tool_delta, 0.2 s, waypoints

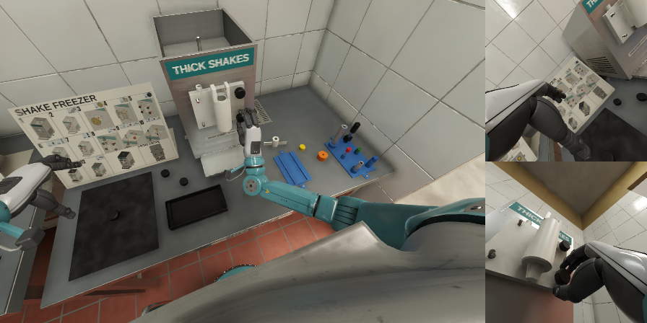R -5 411 458, -34 0 94, 32 -94 12, 33, tips 15 23 124, 24 71 125, 6 71 125. L -393 375 184, -6 95 30, 18 31 -93, 96, tips 15 12 123, 21 -106 124, 4 -106 125. Base. Camera 1344, 0 82 57, 100 0 0

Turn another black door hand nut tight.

R500508496500500500501t500499500i500500500m500500500
